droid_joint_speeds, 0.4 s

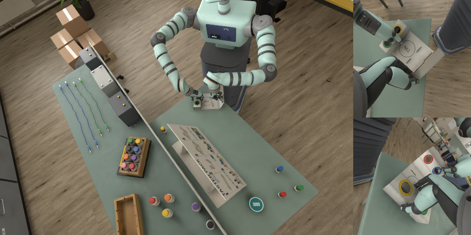R joints 111 39 -111 79 -45 56 84, 520 -22 22, 6 -6 -100, -38 92 -8, 26, tips 13 12 104, 13 63 105, 5 38 52. L joints 86 41 -58 89 133 -136 45, 499 131 87, -24 65 -72, -25 68 69, 0, tips 13 -35 103, 14 -44 105, 5 -38 52. Torso joints 191. Base. Camera 1099 309 1092, -34 -34 -88, -40 90 -19

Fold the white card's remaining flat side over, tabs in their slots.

[0.01, 0.00, 0.00, 0.00, 0.00, 0.00, 0.00, 0.87, 0.000, 0.000, 0.000, 0.000, 0.000, 0.000, 0.000, 0.000, 0.000, -0.21, -0.16, 0.45, 0.00, -0.35, 0.20, -0.20, 1.00, 0.000, 0.000, 0.000, 0.000, 0.000, 0.000, 0.000, 0.000, 0.000, -0.002, 0.000, 0.000, 0.000]
